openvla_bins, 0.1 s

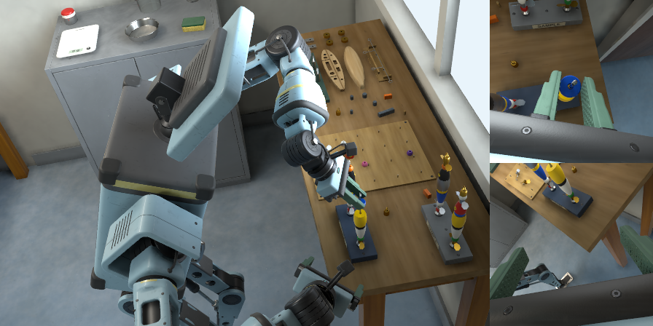R 195 247 1224, 37 -13 92, 85 45 -27, 110. L 280 89 1370, 72 59 37, -25 72 -65, 25. Base. Camera 2126, -15 -70 -70

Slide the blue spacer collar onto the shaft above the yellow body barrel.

128 128 128 128 128 128 255 129 133 133 128 128 128 50 128 128 128
